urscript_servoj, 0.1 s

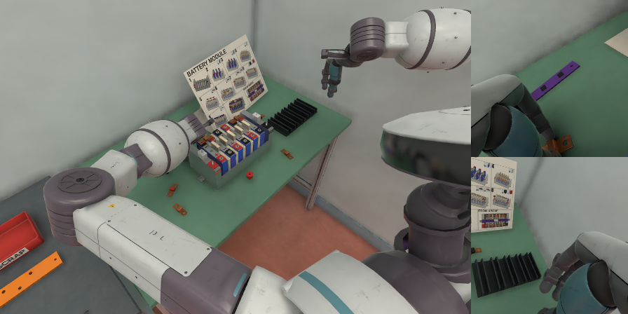R joints 149 68 -111 127 67 -90 90, 637 -338 300, -1 0 -100, 84 -54 0, 21, tips 21 37 154, 34 79 155, 9 79 155. L joints 118 34 -113 89 50 -66 96, 867 169 21, 0 0 -100, -91 -42 0, 6, tips 21 -39 154, 24 -76 155, 8 -54 93. Torso joints 436. Base. Camera 101 331 850, 58 -32 -75, -50 -87 -2
servoj([2.6019, 1.1852, -1.9452, 2.2149, 1.1748, -1.5678, 1.5660]) # right
rq_move(210) # right
set_thumb([0.021, 0.037, 0.154]) # right
set_index([0.034, 0.079, 0.155]) # right
set_middle([0.009, 0.079, 0.155]) # right
servoj([2.0618, 0.5992, -1.9635, 1.5579, 0.8814, -1.1526, 1.6718]) # left
rq_move(243) # left
set_thumb([0.021, -0.039, 0.154]) # left
set_index([0.024, -0.076, 0.155]) # left
set_middle([0.008, -0.054, 0.093]) # left
set_torso([0.436])
set_base([0.000, 0.000, 0.0000])

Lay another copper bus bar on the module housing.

servoj([2.6031, 1.1864, -1.9446, 2.2166, 1.1751, -1.5688, 1.5661]) # right
rq_move(209) # right
servoj([2.0746, 0.6063, -1.9533, 1.5716, 0.8903, -1.1698, 1.6626]) # left
rq_move(255) # left
set_thumb([0.022, -0.051, 0.151]) # left
set_index([0.025, -0.066, 0.152]) # left
set_middle([0.008, -0.053, 0.089]) # left
